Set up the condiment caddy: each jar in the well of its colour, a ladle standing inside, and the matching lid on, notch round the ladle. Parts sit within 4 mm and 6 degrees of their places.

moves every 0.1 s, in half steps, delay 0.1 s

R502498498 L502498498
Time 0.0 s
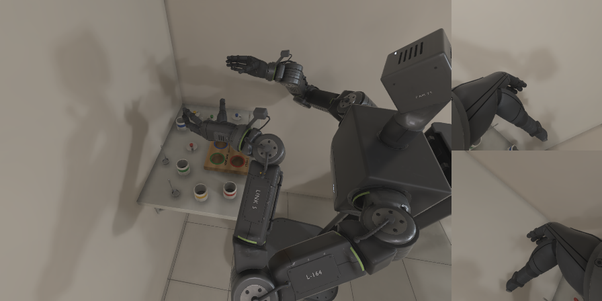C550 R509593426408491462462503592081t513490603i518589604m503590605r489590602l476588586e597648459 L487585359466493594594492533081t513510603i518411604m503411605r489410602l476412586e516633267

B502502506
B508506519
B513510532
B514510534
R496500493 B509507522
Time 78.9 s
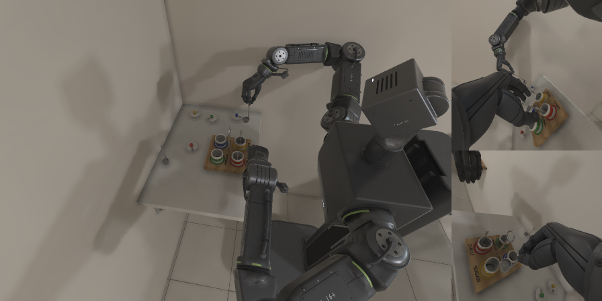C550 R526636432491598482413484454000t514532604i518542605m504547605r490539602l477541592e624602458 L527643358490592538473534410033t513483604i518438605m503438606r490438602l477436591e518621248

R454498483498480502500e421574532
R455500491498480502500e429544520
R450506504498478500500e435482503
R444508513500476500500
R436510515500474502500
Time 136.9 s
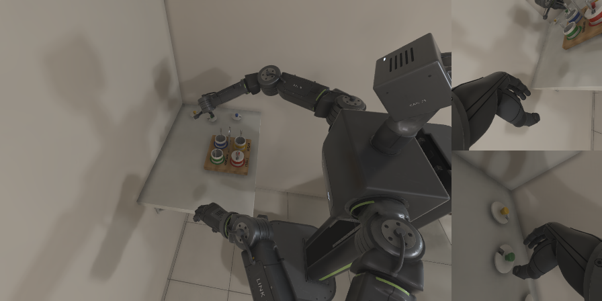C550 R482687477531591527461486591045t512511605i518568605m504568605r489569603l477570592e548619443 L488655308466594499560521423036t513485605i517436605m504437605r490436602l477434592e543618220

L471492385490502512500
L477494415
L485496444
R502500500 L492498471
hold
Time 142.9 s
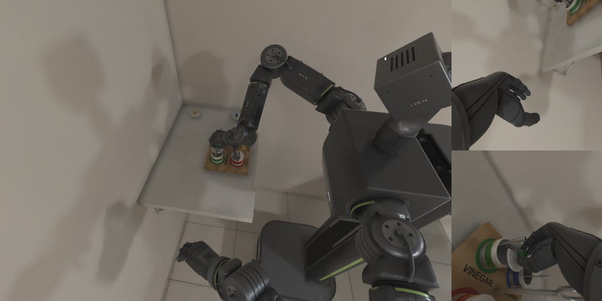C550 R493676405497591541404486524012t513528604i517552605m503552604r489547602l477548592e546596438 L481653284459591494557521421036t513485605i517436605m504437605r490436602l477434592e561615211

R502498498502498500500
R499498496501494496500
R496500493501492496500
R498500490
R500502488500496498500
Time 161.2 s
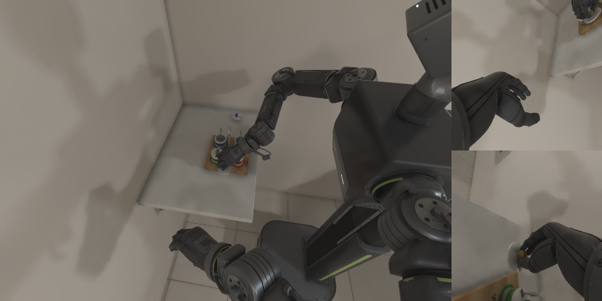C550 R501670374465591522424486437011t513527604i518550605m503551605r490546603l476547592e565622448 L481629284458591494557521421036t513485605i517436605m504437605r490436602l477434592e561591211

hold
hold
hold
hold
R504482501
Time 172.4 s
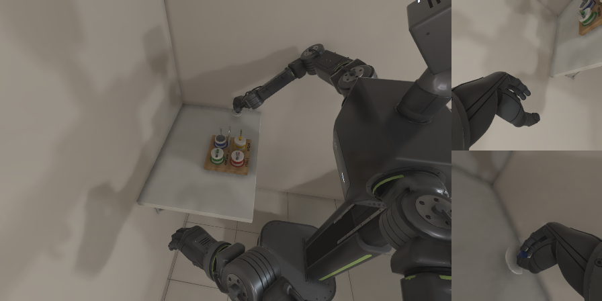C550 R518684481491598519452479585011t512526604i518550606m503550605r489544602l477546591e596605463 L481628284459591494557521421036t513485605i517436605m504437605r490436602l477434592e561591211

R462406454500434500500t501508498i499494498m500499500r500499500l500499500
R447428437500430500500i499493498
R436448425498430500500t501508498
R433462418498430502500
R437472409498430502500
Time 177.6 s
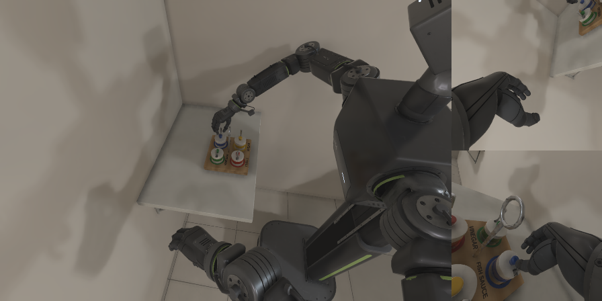C550 R496670425482598490415480452026t513520605i518559606m503558606r489552602l476553592e588603463 L481628284459591494557521421036t513485605i517436605m504437605r490436602l477434592e561590211

R502468498r500507500l501507499
R502484500
hold
R502498500l500501500
hold
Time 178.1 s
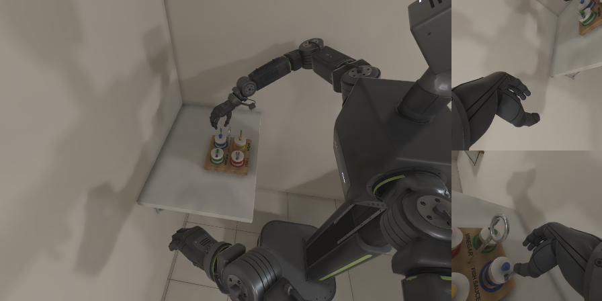C550 R496663425482598490415480452037t513515605i518564605m503564606r489564602l477566592e589600463 L481628284459591494557521421036t513485605i517436605m504437605r490436602l477434592e561590211

R502496498
R496476480498496500500
R484426438498490502500
R476360391504484507500
R480302361511484516500e447460492
R495278360517492525500
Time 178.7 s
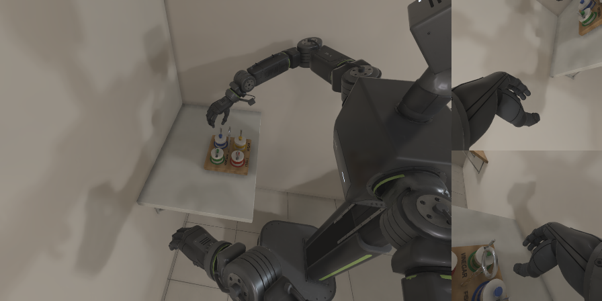C550 R493648412481598489418478446037t513515605i518564605m503564606r489564602l477566592e586599463 L481628284459591494557521421036t513485605i517436605m504437605r490436602l477434592e561590211

R512296385516502531500
R517348423512506528500
R515414462
R507466486502502508500
R502492500
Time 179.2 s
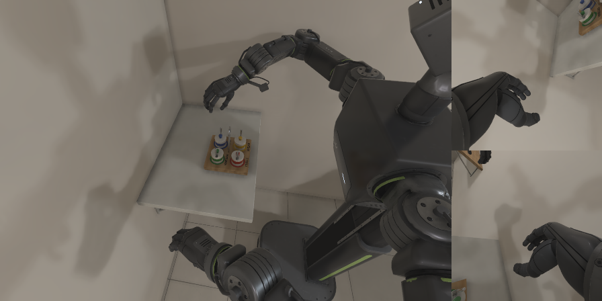C550 R493613393464593499423470444037t513515605i518564605m503564606r489564602l477566592e578591461 L481628284458591494557521421036t513485605i517436605m504437605r490436602l477434592e561591211

hold
hold
hold
hold
hold
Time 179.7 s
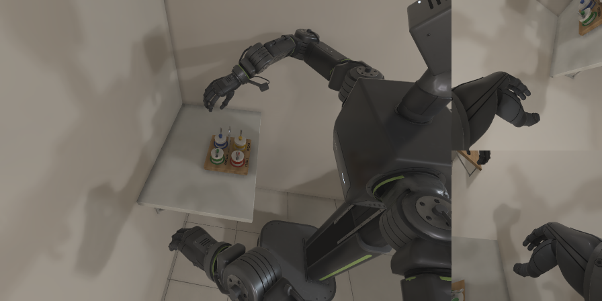C550 R493613393463593500423469444037t513515605i518564605m503564606r489564602l477566592e577590461 L481628284459591494557521421036t513485605i517436605m504437605r490436602l477434592e561591211

R504500499
hold
hold
hold
hold
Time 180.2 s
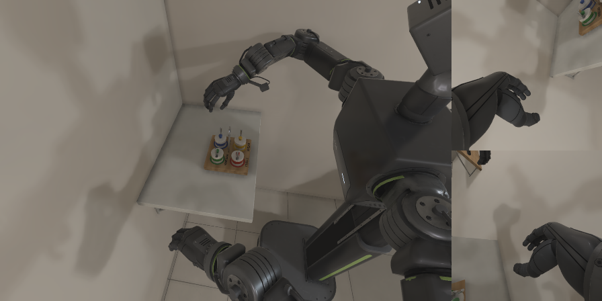C550 R493613393463593499423469444037t513515605i518564605m503564606r489564602l477566592e577590461 L481628284459591494557521421036t513485605i517436605m504437605r490436602l477434592e561591211

hold
hold
hold
hold
hold
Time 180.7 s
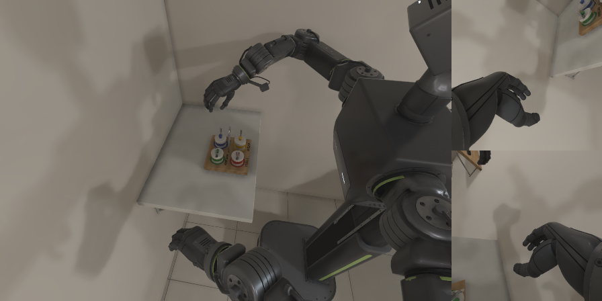C550 R493613393463593499423469444037t513515605i518564605m503564606r489564602l477566592e577590461 L481628284459591494557521421036t513485605i517436605m504437605r490436602l477434592e561591211

done
